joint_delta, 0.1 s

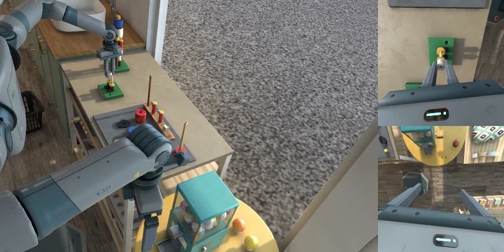R joints 3 116 7 117 118 -87 27, 408 -495 483, 0 0 -100, 0 -100 0, 128. L joints 77 77 -101 82 90 -66 -63, 508 648 121, 0 0 -100, -93 -36 1, 25. Torso joints 896. Base. Camera 284 -872 1168, 35 66 -67, 93 -33 16

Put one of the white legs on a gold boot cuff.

R501501501499502498499500 L503493474493504524501475 T498 B500500500
